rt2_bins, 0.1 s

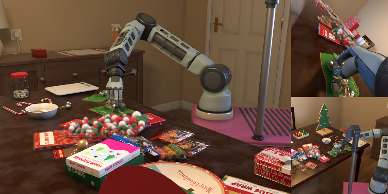R 682 350 22, -3 20 -98, -15 97 20, 17, tips 10 24 104, 20 52 105, 6 54 105, -9 36 47, -18 36 43. Camera 441 1573 387, 10 -96 -26, -99 -11 1

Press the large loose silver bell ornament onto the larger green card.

0 128 129 127 128 128 128 250 128 128 128 128 128 128 128 128 128 128 128 128 128 128 128
